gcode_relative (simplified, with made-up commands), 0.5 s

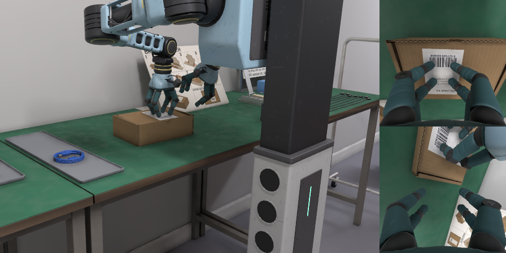R 394 -143 131, 51 11 -85, 82 21 52, 60, tips 19 -38 131, 19 38 131, -19 38 131, -19 -38 131. L 423 -19 88, 4 -1 -100, 9 100 0, 28, tips 17 22 132, 19 -23 132, -19 -19 131, -19 19 131. Base. Camera -609 901 426, 67 -69 -27, -71 -70 3

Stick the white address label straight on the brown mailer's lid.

T1 G91 G1 X0.4 Y-0.9 Z0.7 A0.0 B0.0 C0.0 S59.8
T2 G91 G1 X26.2 Y-12.7 Z0.5 A0.0 B0.0 C0.0 S23.2
T2 M100 (thumb) 1.4 -2.1 -1.1
T2 M100 (index) 0.0 4.9 -1.0
